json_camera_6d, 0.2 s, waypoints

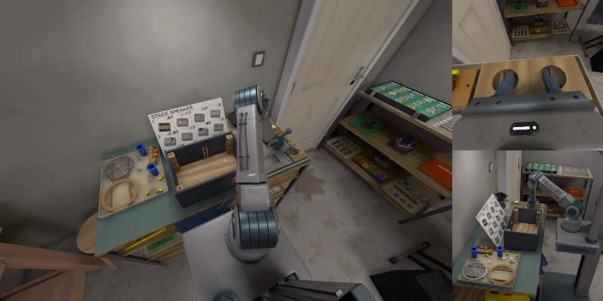R 400 -35 959, 75 11 66, 41 70 -58, 59. Base. Camera 1598, 0 -64 -77
{"arm": {"position": [0.400, -0.035, 0.959], "rotation": [0.521, -0.706, -0.480, 0.412, 0.700, -0.583], "gripper": 0.059}, "base": [0.000, 0.000, 0.000]}

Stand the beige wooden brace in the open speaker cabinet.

{"arm": {"position": [0.400, -0.035, 0.959], "rotation": [0.516, -0.709, -0.481, 0.416, 0.698, -0.583], "gripper": 0.019}, "base": [0.000, 0.000, 0.001]}
